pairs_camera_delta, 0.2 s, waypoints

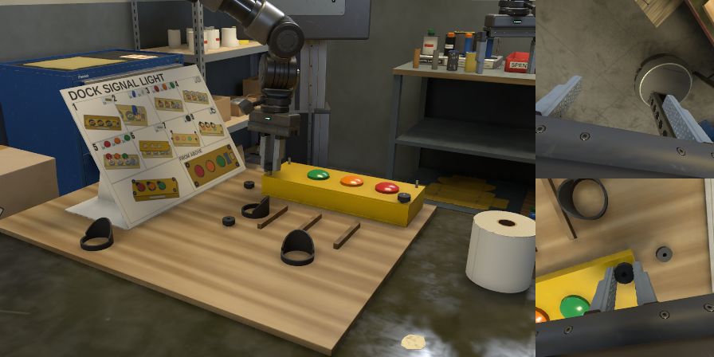R 7 -32 1169, -7 97 24, -81 -19 55, 23. L 557 -258 1204, 0 94 35, -100 0 0, 110. Base. Camera 458, 0 -94 -34

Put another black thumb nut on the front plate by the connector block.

R: position x=+0 y=+10 z=+4 rotation rx=-0.1 ry=+0.0 rz=+0.0 grip=-9 | L: position x=+1 y=+1 z=+0 | base forward=+0 left=+0 turn_left=+0.0
